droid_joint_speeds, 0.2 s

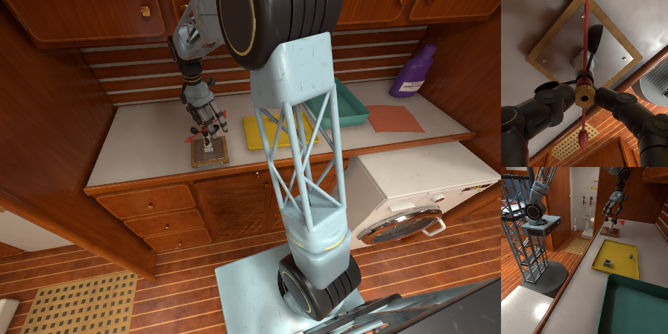R joints -14 23 0 95 0 63 160, 701 155 1080, -1 0 -100, -83 -56 1, 17, tips 0 -21 175, 30 95 176, 0 19 177, -30 94 176. Torso joints 446. Base. Camera 13 179 1592, 60 -20 -77, -32 -95 0

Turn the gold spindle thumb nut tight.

[0.00, -0.01, 0.00, -0.01, 0.00, 0.02, 0.00, 0.98, 0.000, -0.070, 0.034, 0.000, 0.000, 0.000, 0.000, 0.101, 0.060, 0.000, 0.000, 0.000, 0.000, 0.000, 0.000, 0.00]
